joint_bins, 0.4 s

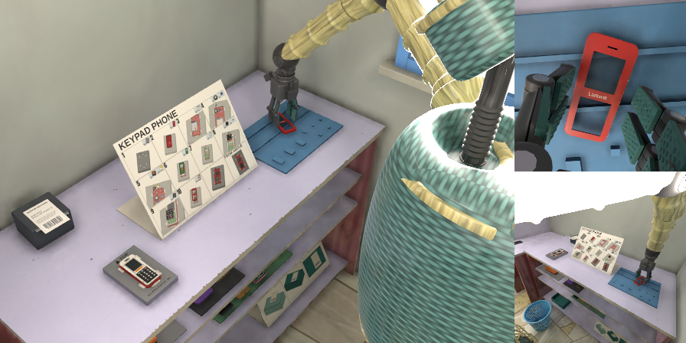R joints 114 40 9 74 -38 -42 21, 798 -628 47, 1 0 -100, -42 -91 0, 60. Torso joints 742. Camera -107 826 1264, 43 -62 -65, -82 -58 1

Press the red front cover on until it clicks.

128 128 128 128 128 128 128 136 128
